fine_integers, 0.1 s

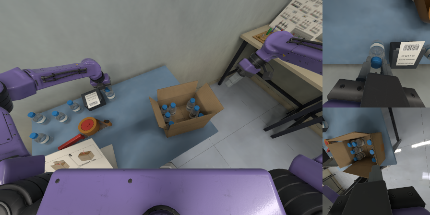R 520 -335 293, -13 46 -88, 24 -85 -48, 0. L 600 340 151, 19 5 -98, -27 96 0, 30. Base. Head 0 60. Camera 118 1 757, 50 0 -87, 0 -100 0
52028,-33457,29260,-26238,-3674,952,0,59974,34024,15133,-4018,29143,410,2979,0,0,0,0,10497

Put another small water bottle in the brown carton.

51951,-33529,29273,-26236,-3674,934,0,58479,29880,23059,-4010,29148,415,1779,-7,0,-1,-2,10496
